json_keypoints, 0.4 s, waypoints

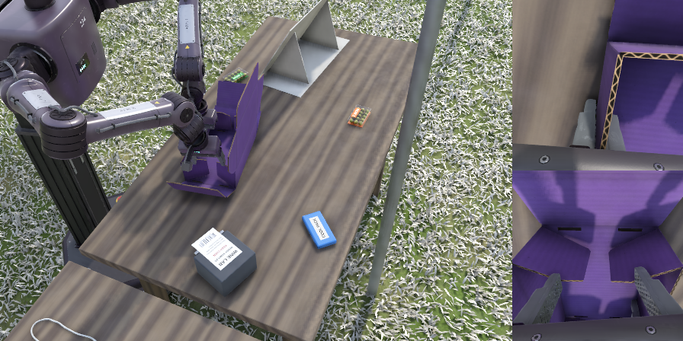R 496 -121 92, 5 32 -94, -100 -1 -6, 79. L 426 43 15, 2 0 -100, 100 -2 2, 4. Base. Camera 891 -1108 1156, -17 66 -73, 98 19 -6
{"right": {"points": [490.1, -160.2, 205.3, 545.7, -120.7, 94.8, 447.1, -122.0, 88.9]}, "left": {"points": [423.9, 42.9, 134.5, 437.9, 42.5, 14.7, 414.1, 43.0, 14.3]}, "base": [0.0, 0.0, 0.000]}

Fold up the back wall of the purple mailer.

{"right": {"points": [488.6, -160.9, 191.1, 543.7, -123.9, 79.5, 444.6, -124.7, 74.5]}, "left": {"points": [420.3, 43.8, 129.5, 445.1, 43.7, 9.5, 395.3, 44.5, 9.5]}, "base": [-0.4, 0.0, 0.000]}
